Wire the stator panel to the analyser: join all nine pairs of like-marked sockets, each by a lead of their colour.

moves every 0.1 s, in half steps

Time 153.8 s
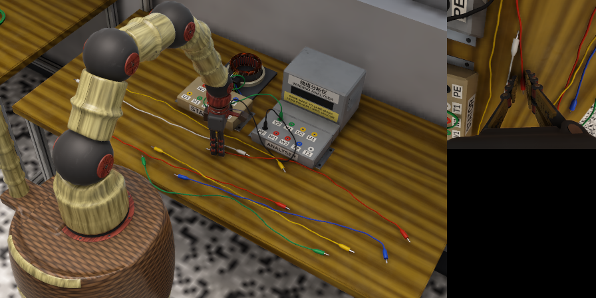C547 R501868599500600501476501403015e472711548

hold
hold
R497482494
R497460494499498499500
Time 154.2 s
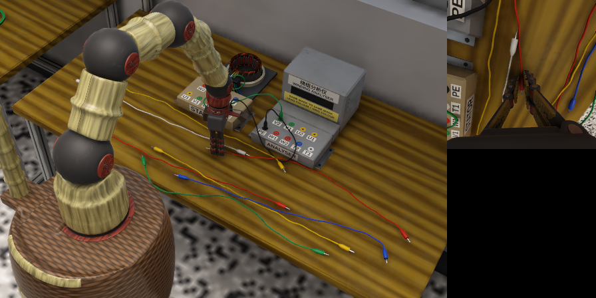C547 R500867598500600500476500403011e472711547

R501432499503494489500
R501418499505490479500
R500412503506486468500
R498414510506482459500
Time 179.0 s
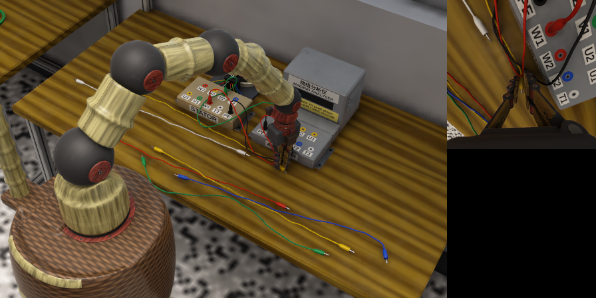C547 R550867582501600501585499552011e498720533

R492498461497498500507
R492498459497500500500
R495500470
R496502487
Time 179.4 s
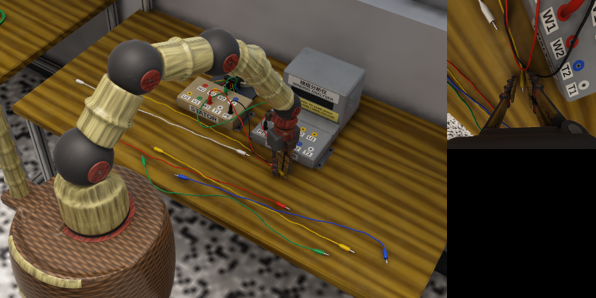C547 R550867575500600501585499552021e498717530

R497506497
hold
R496506496499500501483
hold
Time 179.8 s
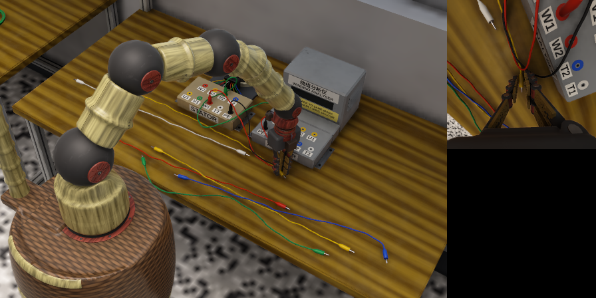C547 R550867575500600501585499552012e498718530

hold
R492506494
hold
hold
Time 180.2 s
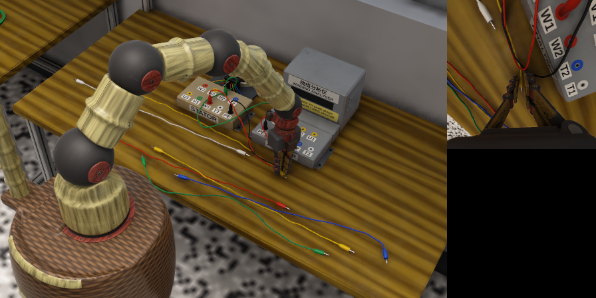C547 R550867575500600501585499552011e498718530

hold
hold
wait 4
R495502497499500501513
R497496497
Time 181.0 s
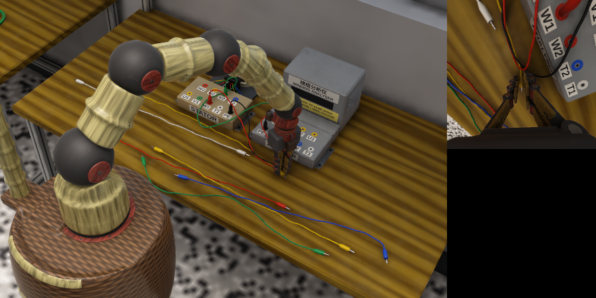C547 R550867576500600501585499552011e498718530

R499488496
R500480492
R503472492
R502472490
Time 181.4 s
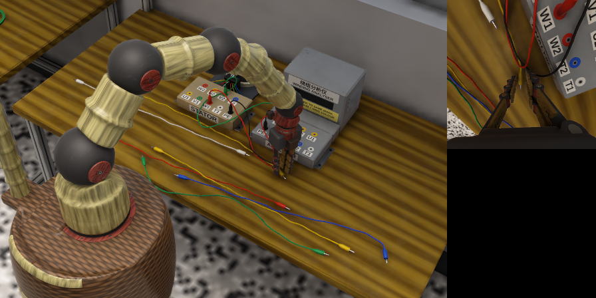C547 R551865575500600501585500552024e498715529

R502480493
R500490497
hold
hold
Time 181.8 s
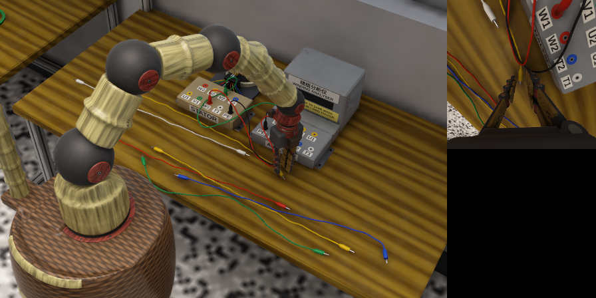C547 R551863574500600501585500552024e498714529

R498506491499512499496
R499514484499520499500
R500522482500518500500
R502520487
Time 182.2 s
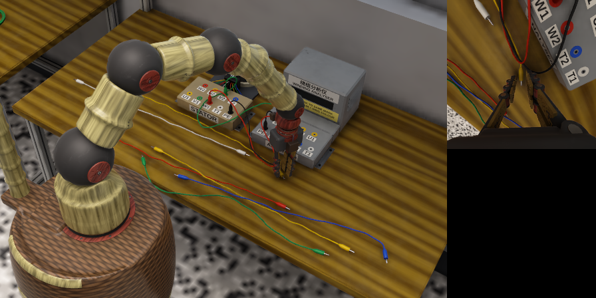C547 R552866572500600500590500544021e499716528

R499516493
R497506500
R488506511
R483504523
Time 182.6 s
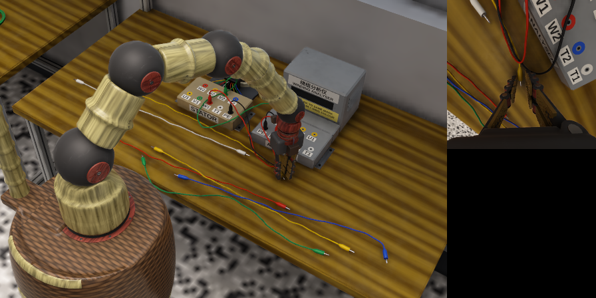C547 R552867571500600501590499543020e499717529

R480504529
R483504526499498501480
R486506515
hold
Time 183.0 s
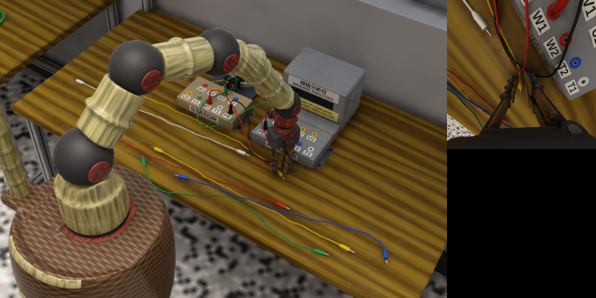C547 R550867577500600501590499543019e498718531

hold
R492506497
hold
hold
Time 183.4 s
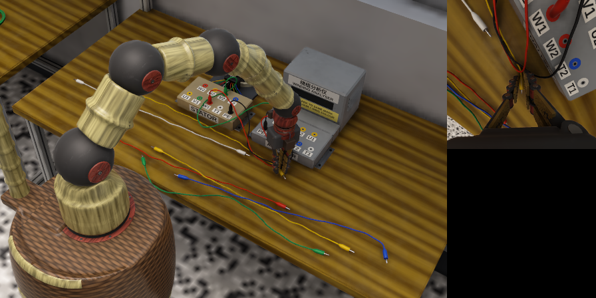C547 R550867577500600501590499543011e498718531

hold
hold
R485498481
R479488462499500501500
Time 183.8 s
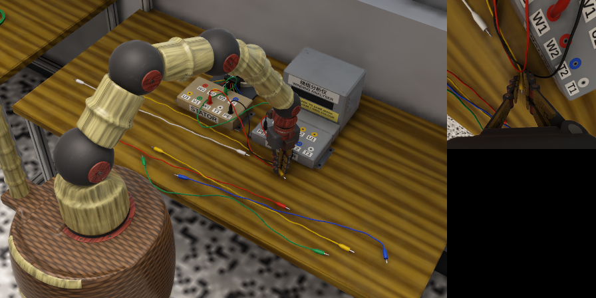C547 R549867576500600501590499543011e498718531

R472466445507504507500
R471442440518510514500
R477420451529514520500
R485408471536516525500
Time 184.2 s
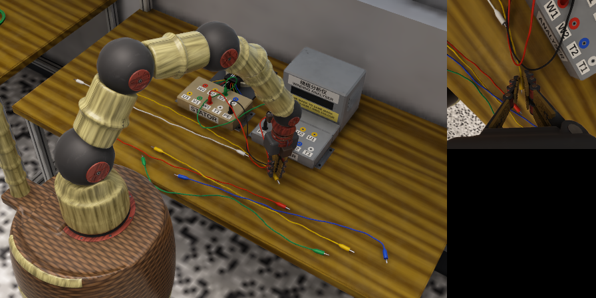C547 R544860567495599509592501539010e497705520

R496402496543518526500
R505402514548518527500
R516410536553518523500
R528420555554520518500
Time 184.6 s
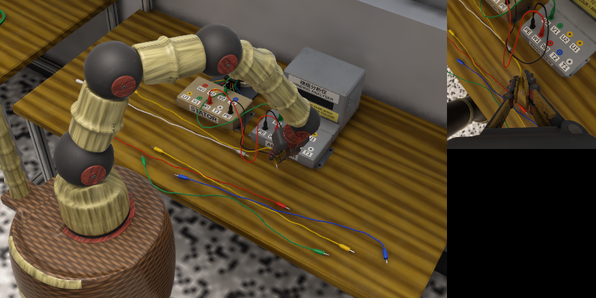C547 R545840567481588543596507528010e498698506

R537434569556522514500
R544446576556522511500
R550456579556524506500
R551464581556526503500
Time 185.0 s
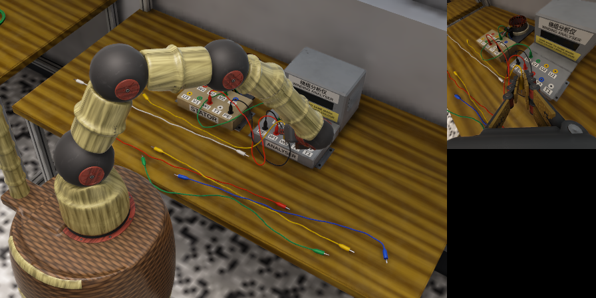C547 R552830580481568571598508518010e502705502

R549474582555528499500
R549482582554530497500
R548502580553534493500
R544526573550536490500
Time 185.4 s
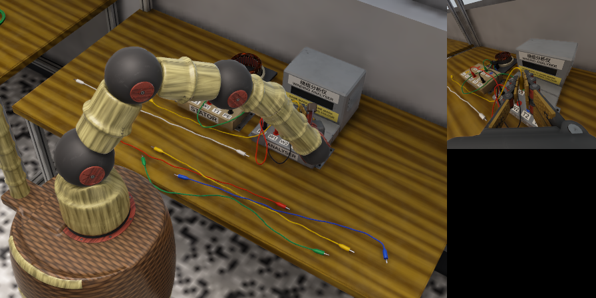C547 R564826599499533594600504499010e504722505

R530554557544536490500
R522570539537532491500
R510578523529528490500
R504572513520522493500
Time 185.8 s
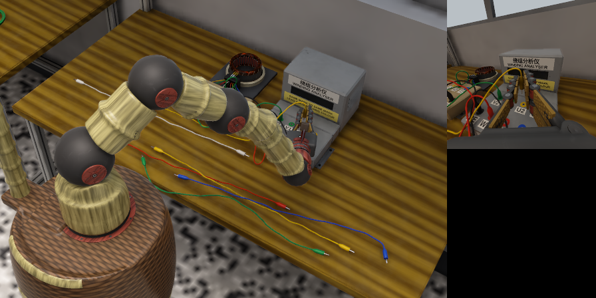C547 R570840608521507598598500479010e503748511

R498552507512514495500
R498532504
R498514504
Re489524499
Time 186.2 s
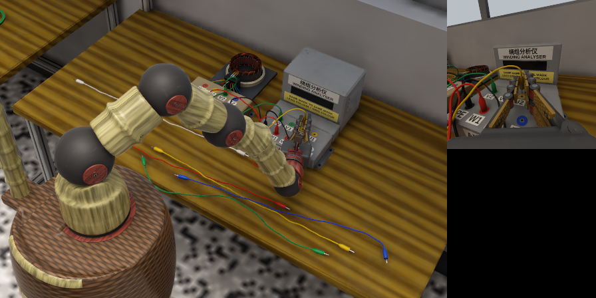C547 R570849609526502596596500474010e502759513

hold
hold
hold
hold
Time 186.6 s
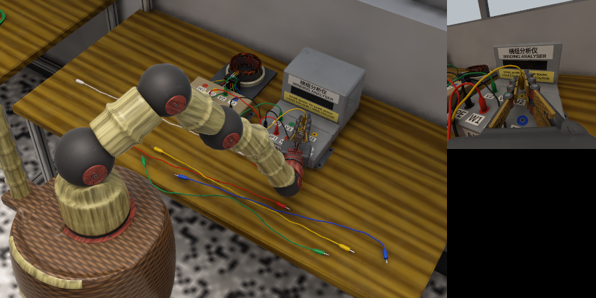C547 R570849610527502596596500473010e500761513

R497500500
R497502500
R496504498
R496504498
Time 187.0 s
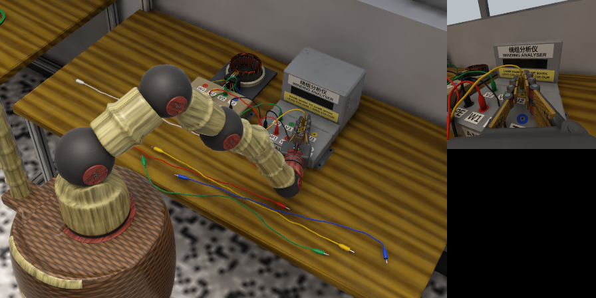C547 R570850610526502596596500474010e500762513

R496506498
R497506500
R497504500
hold
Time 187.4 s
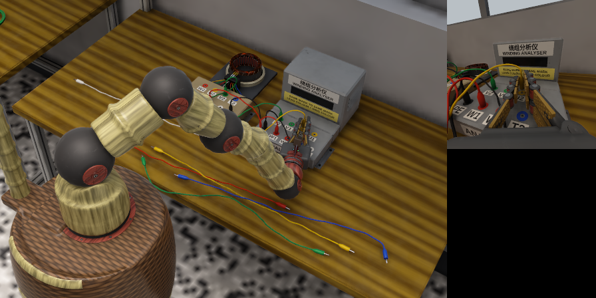C547 R570851610526501596596500474010e501764513

hold
R496512498499500501500
R495524497
R492536494494500503500
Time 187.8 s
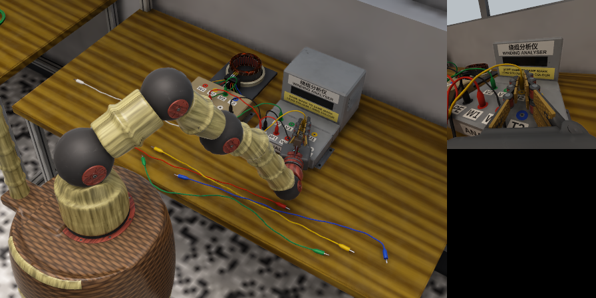C547 R570852610526500597597500474010e501765513

R489546494490500504500
R486552491487502504500
R485562489486502505500
R484562488
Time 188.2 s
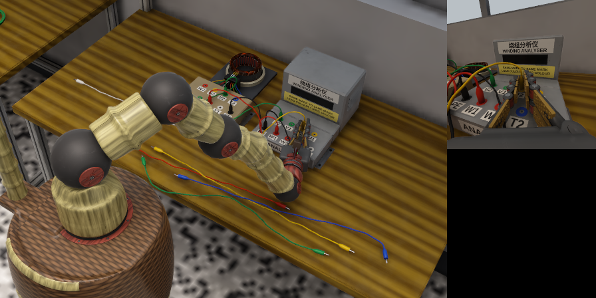C547 R570854610526500596596498474010e501769513

R485552489
R490524495493500507500
R494502500497500505500
R497496500
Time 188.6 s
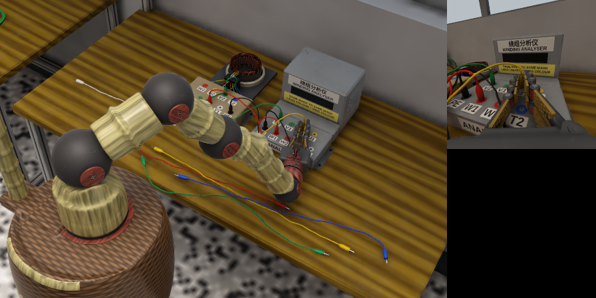C547 R570855609526500596596499474010e501768513

R497494500
R497494500499502501500
hold
hold
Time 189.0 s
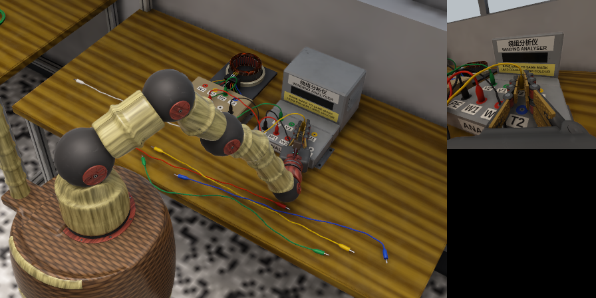C547 R570855609527501596596500473010e501766513

R496494498500500500513
hold
hold
hold
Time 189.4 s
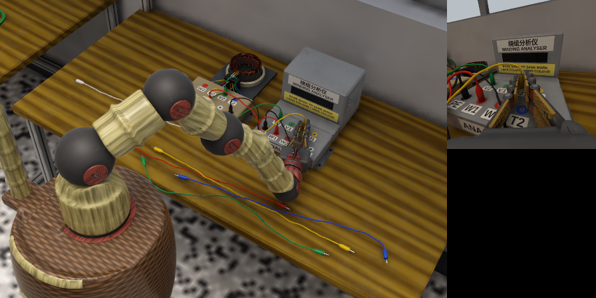C547 R570855609527501596596500473010e501766513

hold
hold
R499496499
hold
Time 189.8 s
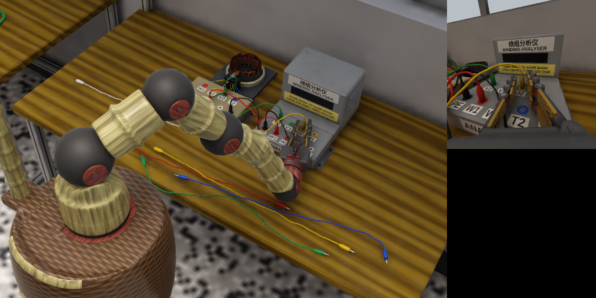C547 R570854609527502596596500473023e501766513

hold
hold
R491492481
R486484461500498500500
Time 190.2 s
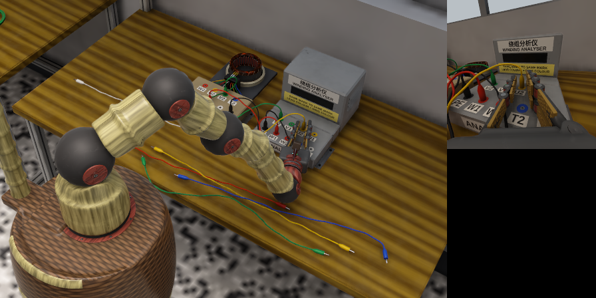C547 R569854607527502596596500473023e501765512

R480464442497490494500
R478442434494480487500
R478418434490472480500
R475402442487464474500
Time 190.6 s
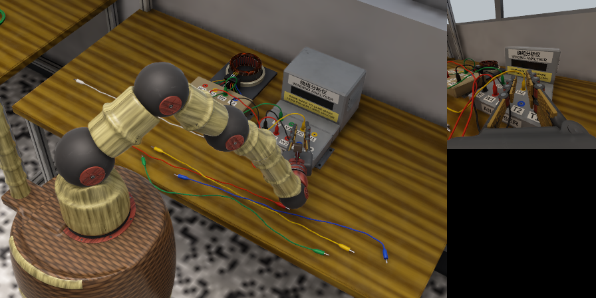C547 R565842594514505599598489487024e503753504

R464394460486454467500e508424461
R446402476486446461505
R420428504485440457500
R401460530485436454500
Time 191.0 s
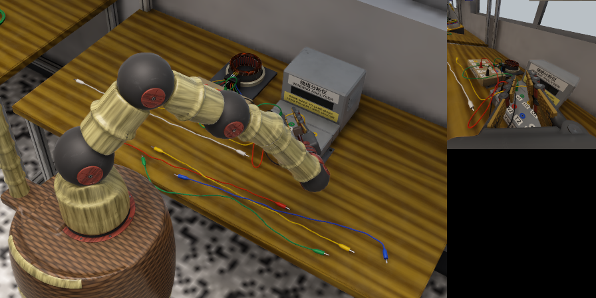C547 R553826591481516597590463524024e503736499

R390486551488432451500
R391498558490432450500
R391506558493432450500
R392506557497434449500e477498567
